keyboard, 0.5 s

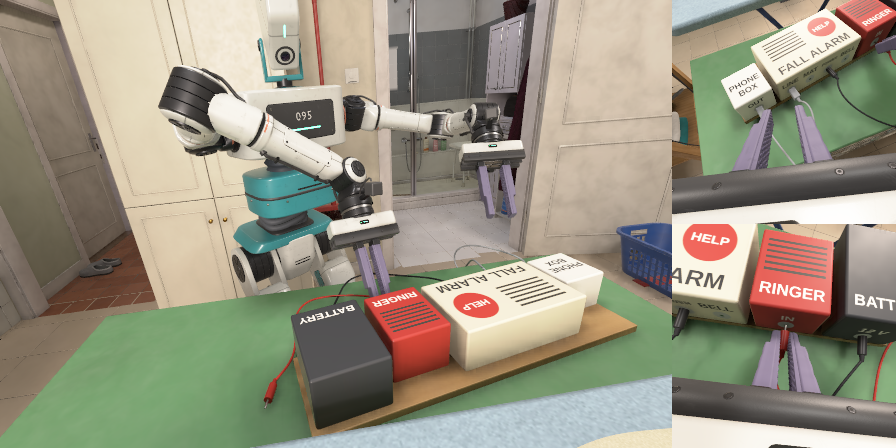R 54 358 501, 17 81 -56, -95 0 -30, 11. L 333 257 657, -9 72 -69, -99 0 13, 32. Base. Camera 410, -3 36 93, 100 9 0

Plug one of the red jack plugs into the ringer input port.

R> d5 s15 k1 x11
